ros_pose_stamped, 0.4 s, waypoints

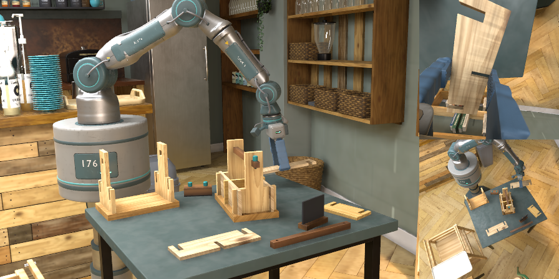R 187 628 66, -3 14 -99, -100 -7 2, 69. Base. Camera 1812 314 481, -98 5 -19, 6 100 -3
pose: {position: {x: 0.1870, y: 0.6284, z: 0.0656}, orientation: {x: -0.729, y: 0.681, z: 0.056, w: 0.041}}
gripper: {position: 0.0688}
base: {forward: 0.0000, left: 0.0000, turn_left: 0.000}

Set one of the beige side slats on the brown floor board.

pose: {position: {x: 0.2541, y: 0.6481, z: 0.1317}, orientation: {x: -0.692, y: 0.655, z: 0.126, w: 0.276}}
gripper: {position: 0.0584}
base: {forward: 0.0002, left: -0.0002, turn_left: 0.000}
